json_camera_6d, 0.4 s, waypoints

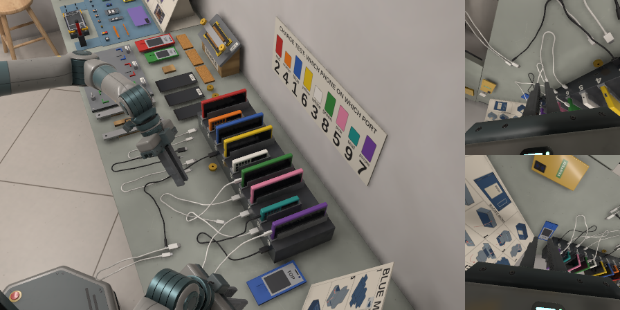R 8 311 939, 41 31 86, -62 -59 51, 25. L -147 70 1242, 42 82 39, 35 -54 77, 13. Base. Camera 1122, 0 -66 -75
{"right": {"position": [0.008, 0.311, 0.939], "rotation": [-0.663, 0.747, 0.051, -0.625, -0.590, 0.511], "gripper": 0.025}, "left": {"position": [-0.147, 0.070, 1.242], "rotation": [-0.841, 0.185, 0.509, 0.345, -0.541, 0.767], "gripper": 0.013}, "base": [0.000, 0.000, 0.000]}

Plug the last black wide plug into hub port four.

{"right": {"position": [0.007, 0.311, 0.939], "rotation": [-0.663, 0.747, 0.051, -0.625, -0.590, 0.511], "gripper": 0.025}, "left": {"position": [-0.169, 0.111, 1.265], "rotation": [-0.752, -0.036, 0.658, 0.525, -0.636, 0.566], "gripper": 0.013}, "base": [0.000, 0.000, 0.000]}
